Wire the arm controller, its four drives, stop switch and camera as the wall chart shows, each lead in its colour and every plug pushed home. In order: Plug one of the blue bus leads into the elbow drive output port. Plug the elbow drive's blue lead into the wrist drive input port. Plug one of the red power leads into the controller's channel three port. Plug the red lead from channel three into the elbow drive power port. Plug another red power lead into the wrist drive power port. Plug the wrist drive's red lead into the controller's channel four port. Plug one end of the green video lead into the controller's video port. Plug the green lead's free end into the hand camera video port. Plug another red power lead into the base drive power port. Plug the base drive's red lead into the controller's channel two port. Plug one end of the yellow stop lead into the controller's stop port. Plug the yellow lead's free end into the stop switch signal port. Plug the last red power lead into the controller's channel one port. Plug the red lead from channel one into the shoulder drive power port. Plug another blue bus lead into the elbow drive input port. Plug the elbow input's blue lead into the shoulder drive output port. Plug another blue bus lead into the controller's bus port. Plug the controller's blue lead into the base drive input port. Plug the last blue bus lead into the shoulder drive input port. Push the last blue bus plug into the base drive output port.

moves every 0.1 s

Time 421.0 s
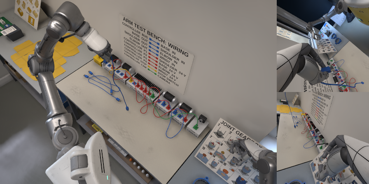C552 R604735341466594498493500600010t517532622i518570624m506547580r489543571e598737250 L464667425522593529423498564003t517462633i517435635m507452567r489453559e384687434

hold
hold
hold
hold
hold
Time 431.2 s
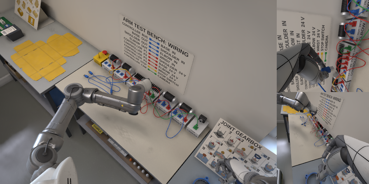C552 R584735320466594498492500600010t517532622i518570624m506547580r489543571e578737229 L502752454462567564413499450002t517462634i517436634m507452567r489453560e417735424

L540536500505490501500
L539537501505490502500
L538537503504491502500
L536537504504492501500
L531536506503493501500
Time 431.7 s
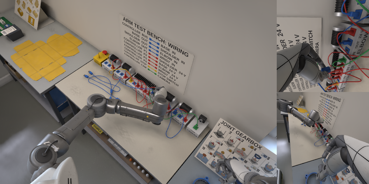C552 R584735320466594498492500600010t517532622i518570624m506547580r489543571e578737229 L525774456445560558427499432002t517462634i517436634m507452567r489453560e446744412

L527533507503495501500
L522529508502497500500
L517524507501499499500
L511518506501500499500
L506512505
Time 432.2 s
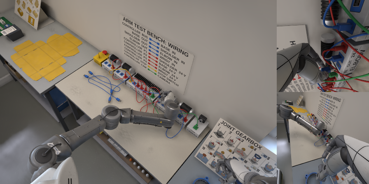C552 R584735320466594498492500600010t517532622i518570624m506547580r489543571e578737229 L536789460439557555433499426002t517462634i517436634m507452567r489453560e463749398

L502506503
hold
Lt506474489i504522491r500500499
Lt506482493i502515495m500499499r500499499
Lt505486495i500512496
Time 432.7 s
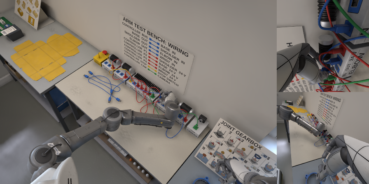C552 R584735320466594498492500600010t517532622i518570624m506547580r489543571e578737229 L537791461440557556432500427002t517461633i520435635m507451567r489453560e464750396

Lt505487495
Lt505487496m500500501r500501500
Lt505487496r500501501
Lt506486496
Lt506486496
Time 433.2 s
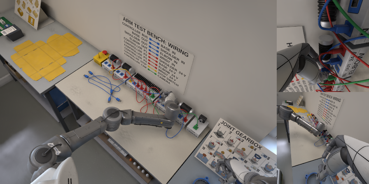C552 R584735320466594498492500600010t517532622i518570624m506547580r489543571e578737229 L537791461440557556432500427003t517462634i517435635m507451567r489453560e464750396

Lt506486496
L498499499500502500500t506486495
L498501499502507501500t506486495e491500508
L498504498503511502500t506486495
L497505499502508501500t506485495i502515495
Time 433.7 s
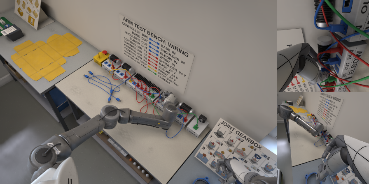C552 R584735320466594498492500600010t517532622i518570624m506547580r489543571e578737229 L537792461444555561427501432003t517462634i517435635m507451567r489453560e459750400

L497503500t506487495i502513495
L496501501t506487496
L495500502t506486496i502513496
Lt506486496
L497499501t506486495
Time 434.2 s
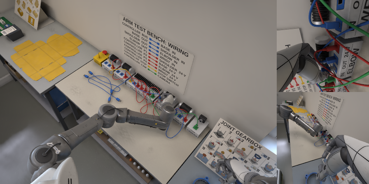C552 R584735320466594498492500600010t517532622i518570624m506547580r489543571e578737229 L536793462446554565423501436003t517462634i517435635m507451568r489453560e457751402

Lt506487495
Lt505487495
Lt505487496
Lt505487496
Lt505487496
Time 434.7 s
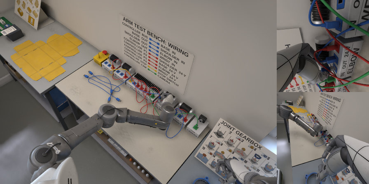C552 R584735320466594498492500600010t517532622i518570624m506547580r489543571e578737229 L536793462446554565423501436003t517462633i517435635m507451568r489453560e457751402

L497498500t505487496
Lt505487496
Lt505487496
Lt505487496i502513495
Lt505487496
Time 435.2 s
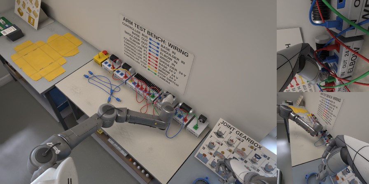C552 R584735320466594498492500600010t517532622i518570624m506547580r489543571e578737229 L536793462446554565423501436003t517462634i517435635m507451568r489453560e456751402

L498500499500502501500t505487496
L498501498500505501500t505486496
L498502498500504501500t505486496
L499503499t505486496
L499504500t505486495
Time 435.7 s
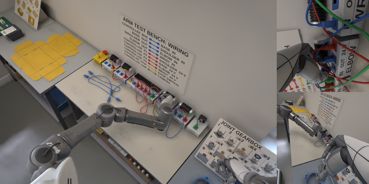C552 R584735320466594498492500600010t517532622i518570624m506547580r489543571e578737229 L536794462449553567420500439003t517462634i517435634m507451568r489453560e455752403

L499504500t505486495
Lt505486495
L498502499t502482493i503517494
Lt502478491i504521492
Lt502475490i504524490
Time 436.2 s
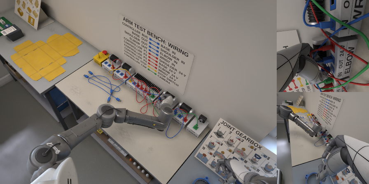C552 R584735320466594498492500600010t517532622i518570624m506547580r489543571e578737229 L536795461449553567421500439002t517461633i517435634m507451568r489453560e455753403

L498501500t503471487i505528487
Lt504468485i507531485
L498503500t504467485i506532485
L498505500t504467485
L498506500t504467484
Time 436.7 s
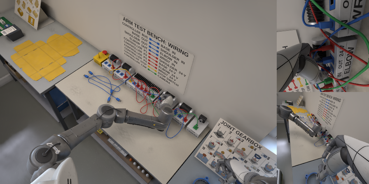C552 R584735320466594498492500600010t517532622i518570624m506547580r489543571e578737229 L536796461449553567421500439002t517461634i517435635m507451568r489453560e455753403

Lt504466484i506533484
L497504501t504466484
L497505501t504466484
L497506501t504466484
L497507501t504466484
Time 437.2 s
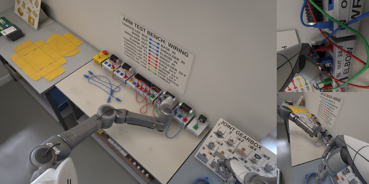C552 R584735320466594498492500600010t517532622i518570624m506547580r489543571e578737229 L536797462449553567420500439002t517461634i517435635m507451568r489453560e455753402

L497509501t504466484
L496510502t504466484
L496511502t504466484
Lt504466484
Lt504466484
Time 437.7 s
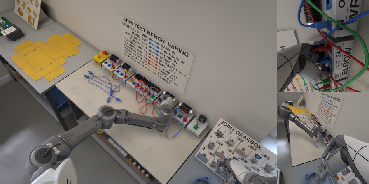C552 R584735320466594498492500600010t517532622i518570624m506547580r489543571e578737229 L536798462449554567420500439002t517461634i517436635m507451568r489453560e455754402

Lt504466484
Lt504466484
Lt504466484
Lt504466484
L497505501t503471487i505528487m500501501r500501501
L497501499t501488495i502513495m500503505r500502505
L497499499500500500500t499504500i499498500m499502510r500502508
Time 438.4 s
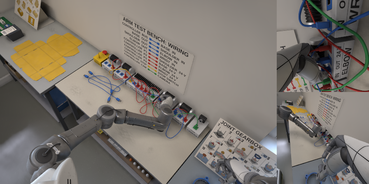C552 R584735320466594498492500600010t517532622i518570624m506547580r489543571e578737229 L536798462449554567421500439001t517461634i517435635m507452569r489455562e455754402

L497499499t499508501i499494501m499501510r500500507
L497497498t498509501i499494501m499499507r500501506
L497495498m500500503
L499492495t500502500m500499502
L503489491t500499500i500501500
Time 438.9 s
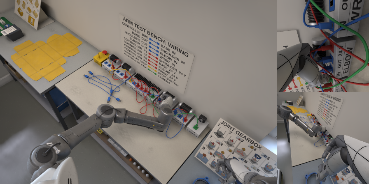C552 R584735320466594498492500600010t517532622i518570624m506547580r489543571e578737229 L536796460449554567421500439014t515471634i516428636m507453580r489457571e454753403

L504482487
L502474483e504487502
L494469483497502498500
L483467484492505495500
L472473490489507492500
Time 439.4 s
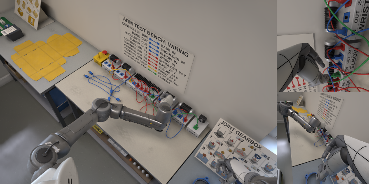C552 R584735320466594498492500600010t517532622i518570624m506547580r489543571e578737229 L533781451457561566417501444012t515469634i516429636m507453581r489457571e448747409

L464483496487508492500
L462490499485508492500
L464494501484508492500
L466495502484508493500e450497514
L467496502484508493500e451495511
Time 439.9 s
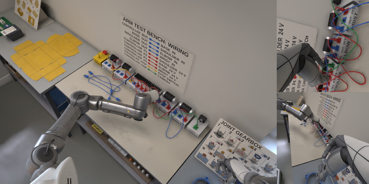C552 R584735320466594498492500600010t517532622i518570624m506547580r489543571e578737229 L517778450475581553410500457012t515469634i516429636m507453581r489457571e419747421

L468497502484508493500e453495508
L468498502484508494500
L469499503483509494500
L470499503483509495500
L471499503483508495500
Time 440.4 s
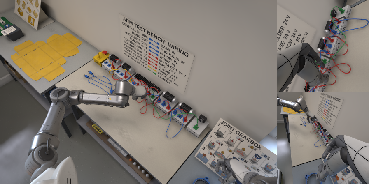C552 R584735320466594498492500600010t517532622i518570624m506547580r489543571e578737229 L501778451491595530404500473012t515469634i516429636m507453581r489457571e394743424

L471499503483509496500
L471499504482509497500
L471499504482508497500
L471500504483508497500
L471500504483509498500
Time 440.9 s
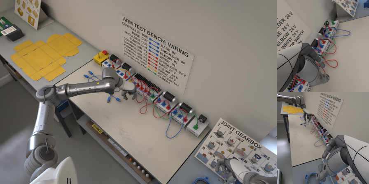C552 R584735320466594498492500600010t517532622i518570624m506547580r489543571e578737229 L487778451499600500401499490012t515469634i516429636m507453581r489457571e379738423

L471501504482509499500
L471500504482509499500
L470501504482509500500
L469502504482508501500
L468502504482508502500
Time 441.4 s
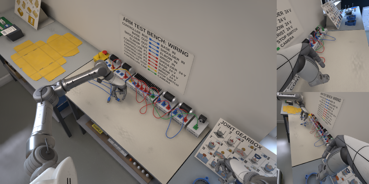C552 R584735320466594498492500600010t517532622i518570624m506547580r489543571e578737229 L469779452497594465400500508012t515469634i516429636m507453581r489457571e376737422

L466502503483509502500
L465503503484509502500
L464503503484508503500
L467502502488506503500
L472502501494504502500
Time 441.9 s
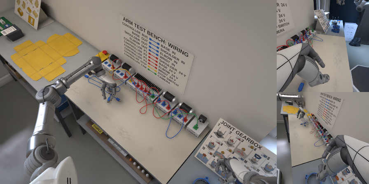C552 R584735320466594498492500600010t517532622i518570624m506547580r489543571e578737229 L452780453488582444402500521012t515469634i516429636m507453581r489457571e378739423

L481501500497502501500
hold
hold
hold
hold
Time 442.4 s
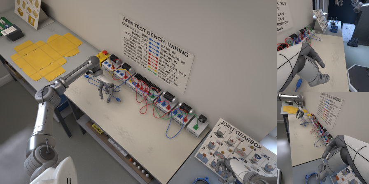C552 R584735320466594498492500600010t517532622i518570624m506547580r489543571e578737229 L448780453486581442403500523012t515469634i516429636m507453581r489457571e377739422

L499499499
B501501500
B508506500
B520514500
B531521500
B538527501
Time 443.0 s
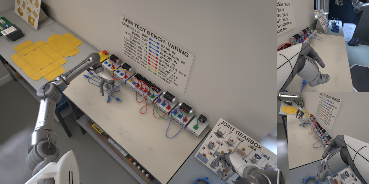C552 R584735326466594498492499600010t517532622i518570624m506547580r489543571e580737239 L448779459486581443403500523012t515469634i516429636m507453581r489457571e379739432

B543530501
B543530500
B539528500
B532523501
B521515501
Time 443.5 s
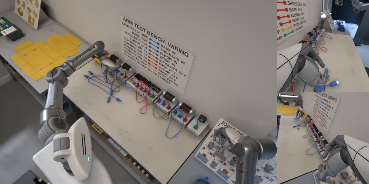C552 R588735357466594497492500600010t517532622i518570624m506547580r489543571e583737265 L452781490486580442403500523012t515469634i516429636m507453581r489457571e382739458

B510507500
hold
hold
hold
hold
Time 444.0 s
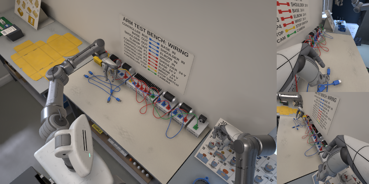C552 R588735359466594498492499600010t517532622i518570624m506547580r489543571e584737268 L452780491487581443403500523012t515469634i516429636m507453581r489457571e382739461

L499509496
R499499499 L497515488
L496520484
L496524482
L496531481
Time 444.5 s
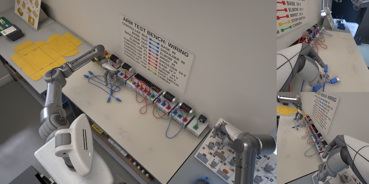C552 R589735359466594498492500600010t517532622i518570624m506547580r489543571e584737268 L451789486486581443403500523012t515469634i516429636m507453581r489457571e377743459

L496535480500500501500
L497534482
L497530485
L498525489e498510496
L498521492
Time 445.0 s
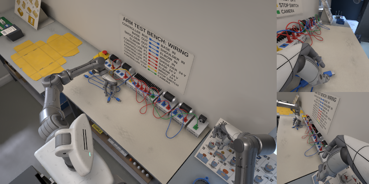C552 R589735359466594497492500600010t517532622i518570624m506547580r489543571e584737268 L450806478485580442403499523012t515469634i516429636m507453581r489457571e372751455

L499516496
L499511498
L499505499
hold
hold
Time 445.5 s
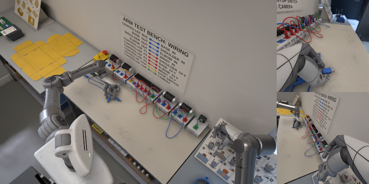C552 R589735359466594498492500600010t517532622i518570624m506547580r489543571e584737268 L449812477485581443403499523012t515469634i516429636m507453581r489457571e373753455

hold
L500502499501500501500t500499500i500503499
L500501499501500502500t501496500i501506500
Lt501495500i500505500
Lt501495500i500505500
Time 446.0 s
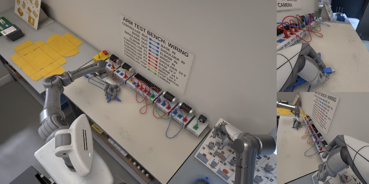C552 R589735359466594497492500600010t517532622i518570624m506547580r489543571e584737268 L450812477484581443403497523006t516466634i517434636m507453581r489457571e373753455

Lt501496500i500506500
Lt501495500i500506500
Lt501493498i501508497m500500499
Lt502480492i503520491m500500497r500500497
L498501499t504468485i506532483m500500496
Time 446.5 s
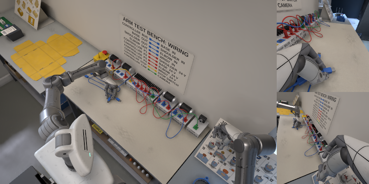C552 R589735359466594498492500600010t517532622i518570624m506547580r489543571e584737268 L450812477484581443403497523003t516464634i517437635m507452580r489457570e373753455

Lt504465483i507533482r500500497
Lt504465484m500500497r500500497
Lt504466484i507533483m500500497r500500497
Lt504466484m500500497r500500497
Lt504466484m500500497r500499497
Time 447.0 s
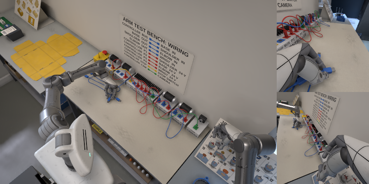C552 R589735359466594498492500600010t517532622i518570624m506547580r489543571e584737268 L450812477484581443403497523002t516463634i517437635m507452574r489456565e373753455

L498499499t504466484m500500497r500499497
L498494497t504466484m500500497r500499497
L498487495t503469486i506531484m500500497
L498479493498500501500t502477491i505524490m500500497r500499498
L497474491496500501500t501485495i503516494m500500497
